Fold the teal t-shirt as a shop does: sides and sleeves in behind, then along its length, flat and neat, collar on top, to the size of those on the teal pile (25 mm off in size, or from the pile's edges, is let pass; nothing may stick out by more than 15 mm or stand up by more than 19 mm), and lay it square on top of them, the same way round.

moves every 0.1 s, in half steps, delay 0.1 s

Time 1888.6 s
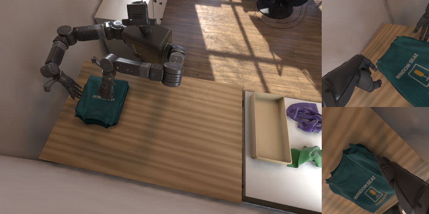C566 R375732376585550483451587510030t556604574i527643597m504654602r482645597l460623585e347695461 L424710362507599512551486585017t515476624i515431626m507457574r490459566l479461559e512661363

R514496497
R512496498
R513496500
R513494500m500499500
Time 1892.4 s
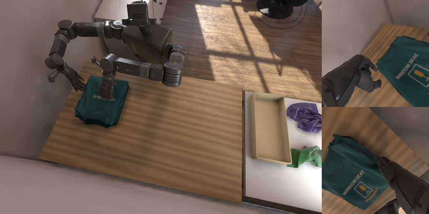C566 R377732391585550483451587510030t556604574i527643597m504653602r482645597l460623585e344696475 L424710362507599512551486585017t515476624i515431626m507457574r490459566l479461559e512661363

R516496496
R515496499
R513496500
R511496499
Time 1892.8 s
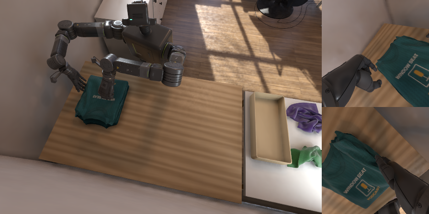C566 R380732390585550483451587510030t556604574i527643597m504653602r482645597l460623585e344696474 L424710362507599512551486585017t515476624i515431626m507457574r490459566l479461559e512661363

R511496499
R511496499
R509496500
R507496501
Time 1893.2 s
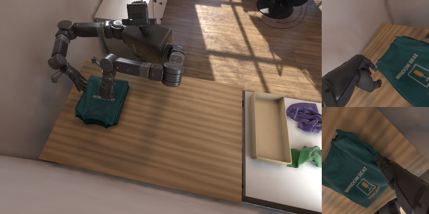C566 R381732390585550483451587510030t556604574i527643597m504655600r482645597l460623585e344696474 L424710362507599512551486585017t515476624i515431626m507457574r490459566l479461559e512661363

hold
Rm500497503
R503498501
R496498502m500497503
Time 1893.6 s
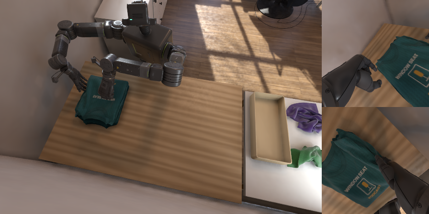C566 R382731390585550483451587510030t556604574i527643597m504654601r482645597l460623585e344696474 L424710362507599512551486585017t515476624i515431626m507457574r490459566l479461559e512661363

R492498502m500497503
R487498505
R483500507m500500501
R483500507m500502499
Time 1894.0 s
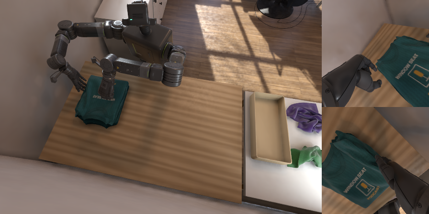C566 R379732390585550483451587510029t556604574i527643597m504652604r482645597l460623585e344696475 L424710362507599512551486585017t515476624i515431626m507457574r490459566l479461559e512661363

R483498507
R485498515
R489498522
R492500527
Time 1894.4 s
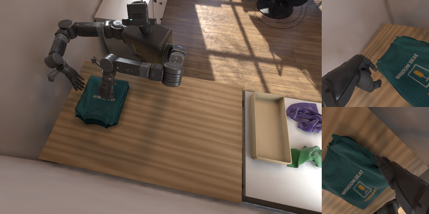C566 R375732393585550483451587510030t556604574i527643597m504654602r482645597l460623585e344697476 L424710362507599512551486585017t515476624i515431626m507457574r490459566l479461559e512661363

R494498528e499496523
R499498528
R504498525
R505500522
